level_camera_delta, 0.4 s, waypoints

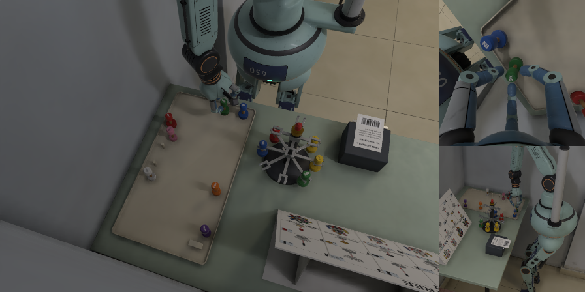R -43 827 582, 16 98 13, -97 18 -15, 33, tips 0 -24 146, 21 12 146, -21 12 146. Base. Camera 1677, -6 89 45, 100 7 0

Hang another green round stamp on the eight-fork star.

R500501500500500500492t500504500i496498500m503498500 B500500500
